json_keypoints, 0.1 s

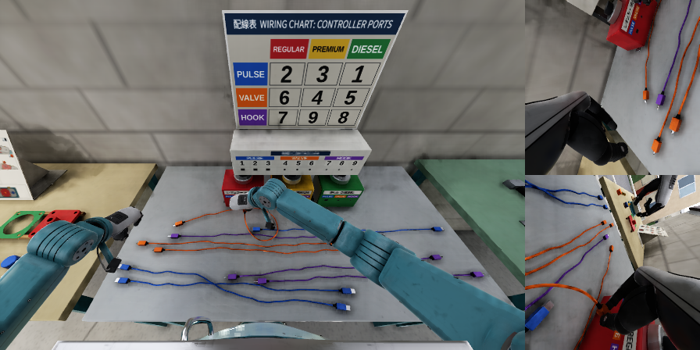R 498 72 89, 42 -3 -91, 7 100 -1, 3, tips 13 32 125, 16 55 126, 6 45 63. L 379 413 148, 12 41 -90, -96 28 0, 15, tips 15 -25 124, 15 -68 125, 6 -44 74. Base. Head 0 46. Camera 120 0 661, 69 0 -72, 0 -100 0
{"right": {"points": [446.9, 76.5, 198.0, 496.9, 60.9, 89.4, 498.6, 83.8, 89.3], "thumb": [12.6, 32.0, 124.8], "index": [16.0, 55.1, 126.1], "middle": [6.4, 44.8, 62.7]}, "left": {"points": [364.2, 363.7, 257.0, 361.9, 417.7, 148.4, 395.7, 407.7, 148.5], "thumb": [14.8, -25.4, 123.9], "index": [15.0, -67.7, 124.8], "middle": [6.2, -43.7, 74.2]}, "base": [0.0, 0.0, 0.000], "head": [0.000, 0.803]}

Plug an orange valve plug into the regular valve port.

{"right": {"points": [468.1, 79.1, 178.6, 519.2, 69.1, 70.0, 519.4, 89.1, 70.2], "thumb": [18.5, 61.8, 112.8], "index": [21.8, 27.5, 113.0], "middle": [6.4, 44.2, 63.2]}, "left": {"points": [363.9, 363.4, 257.2, 361.7, 417.3, 148.6, 395.5, 407.2, 148.6], "thumb": [14.6, -25.3, 123.9], "index": [14.8, -68.0, 124.9], "middle": [6.1, -42.9, 74.3]}, "base": [-0.1, -0.2, 0.000]}
